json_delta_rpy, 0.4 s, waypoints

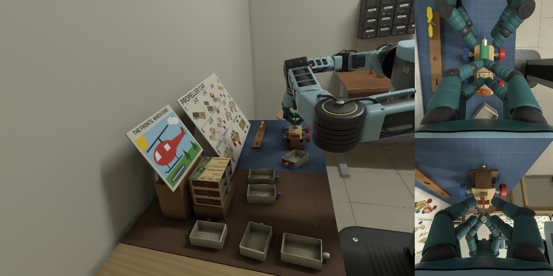R 412 -116 91, 0 73 -68, -100 -1 0, 23, tips 19 -20 131, 19 20 131, -19 20 131, -19 -20 131. L 413 -47 99, 0 -42 -91, -100 0 0, 0, tips 18 6 131, 19 -7 131, -19 -5 131, -19 8 131. Base. Camera 407 847 450, 35 -84 -41, -94 -32 -14

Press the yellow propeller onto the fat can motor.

{"right": {"position": {"x": 1.0, "y": -9.2, "z": 9.2}, "rotation": {"roll": -1.5, "pitch": 0.1, "yaw": 3.5}, "thumb": {"thumb_x": 0.0, "thumb_y": -0.1, "thumb_z": 0.0}, "index": {"index_x": 0.0, "index_y": 0.1, "index_z": -0.1}, "middle": {"middle_x": 0.0, "middle_y": -0.1, "middle_z": -0.7}, "ring": {"ring_x": 0.0, "ring_y": -0.4, "ring_z": 0.1}}, "left": {"position": {"x": 0.0, "y": -0.1, "z": 0.0}, "thumb": {"thumb_x": 0.0, "thumb_y": -2.0, "thumb_z": -0.9}, "index": {"index_x": 0.0, "index_y": 4.0, "index_z": -1.9}, "middle": {"middle_x": 0.0, "middle_y": 3.8, "middle_z": -1.8}, "ring": {"ring_x": 0.0, "ring_y": -4.3, "ring_z": -1.0}}}
